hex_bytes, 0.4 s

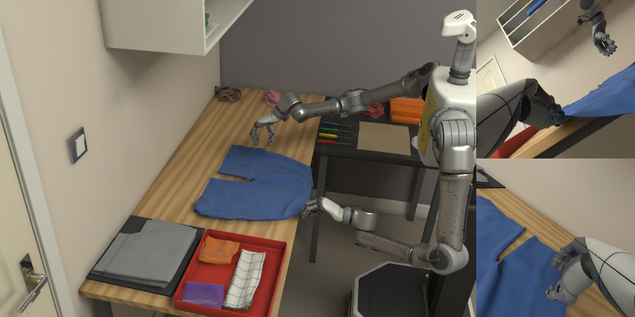R 112 1071 1862, -1 100 -4, -97 0 24, 39, tips 14 23 134, 25 78 135, 6 79 135, -12 79 132. L 263 1173 1488, -79 57 20, 56 82 -14, 0, tips 18 -46 135, 27 -56 136, 8 -54 135, -11 -51 132. Base. Camera 1195, 0 53 85, 100 0 0

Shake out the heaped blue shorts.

877915A3A7ED8277F99FA800800800800800800800800800800800800800800800800800800FFF800800800800800800800800800800800800800800800
